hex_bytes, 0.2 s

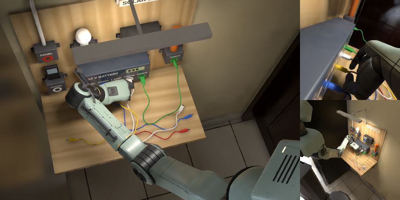R -28 1416 710, 9 95 31, 96 -16 22, 4, tips 22 40 128, 24 74 131, 8 52 85, -13 49 79. Base. Camera 2405, 6 90 43, 100 -7 0

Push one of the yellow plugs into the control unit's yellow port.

800800800800800800F608008008008037EB7FC8008058198008008007FB800802
